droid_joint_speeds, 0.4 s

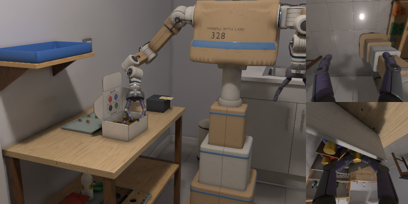R joints -17 43 10 102 -54 -25 -48, 340 -398 69, 50 25 -83, -45 90 0, 17, tips 0 -17 145, 0 17 146. L joints 93 52 -100 133 -83 -4 -99, 279 299 217, 0 0 -100, 0 -100 0, 126, tips 0 75 146, 0 -74 147. Torso joints 649. Base. Camera 1704 235 574, -89 -36 -27, -37 93 0

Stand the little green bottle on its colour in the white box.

[0.00, 0.00, 0.00, 0.00, 0.00, 0.00, 0.00, 0.80, 0.000, -0.038, 0.013, 0.000, 0.054, 0.018, 0.00, 0.00, 0.00, 0.00, 0.00, 0.00, 0.00, 0.00, 0.000, 0.000, 0.000, 0.000, 0.000, 0.000, 0.000, 0.000, 0.000, 0.000]
